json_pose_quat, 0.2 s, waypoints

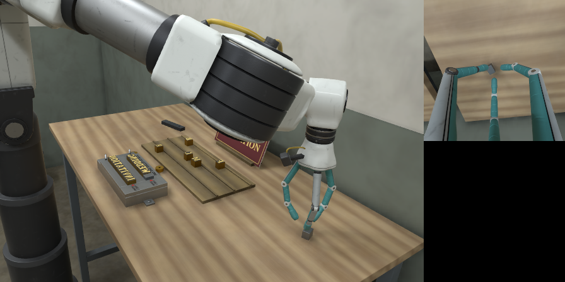R 538 -368 43, 0 0 -100, 62 79 0, 33, tips 0 -23 200, 20 12 200, -20 11 199. Base. Camera -25 -812 529, 51 76 -40, 84 -54 3
{"arm": {"position": [0.538, -0.368, 0.043], "rotation": [0.001, -0.327, -0.945, 0.000], "gripper": 0.033, "thumb": [0.000, -0.023, 0.200], "index": [0.020, 0.012, 0.200], "middle": [-0.020, 0.011, 0.199]}, "base": [0.000, 0.000, 0.000]}

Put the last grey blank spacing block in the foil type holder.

{"arm": {"position": [0.536, -0.369, 0.034], "gripper": 0.034, "middle": [-0.019, 0.012, 0.199]}}
